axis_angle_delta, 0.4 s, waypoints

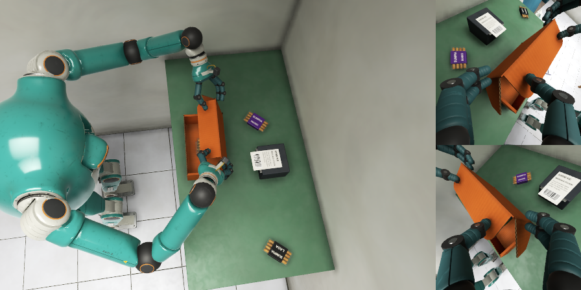R 558 -97 1019, 31 65 -70, 72 -64 -27, 58, tips 0 -39 146, 12 37 147, -12 37 146. L 576 122 1022, 22 -67 -71, -80 -53 26, 58, tips 0 38 146, 12 -37 146, -12 -37 147. Base. Camera 450 -438 2116, 10 33 -94, 99 -16 5

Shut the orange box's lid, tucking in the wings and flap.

right position: -0.1 0.2 -0.2; rotation: 0.08 0.94 -0.32 1.6; gripper: 5.7; thumb: 0.0 0.2 -0.1; index: 0.0 0.0 0.0; middle: 0.0 0.0 0.0
left position: -0.2 0.0 -0.3; rotation: 0.10 0.94 0.32 1.6; gripper: 5.8; thumb: 0.0 0.0 -0.1; index: 0.0 0.0 0.0; middle: 0.0 0.0 0.0
base: 0.0 0.0 0.0
